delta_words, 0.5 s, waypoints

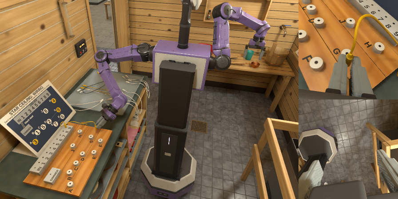R 741 662 1339, 0 100 0, 96 0 -26, 94. L -315 917 899, -66 58 -48, -59 0 81, 11. Base. Camera 1023, 0 62 79, 100 -1 0

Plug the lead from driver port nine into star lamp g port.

R right 0 L left 35 down 21 near 25 tipaway 0 close 11 B500500500
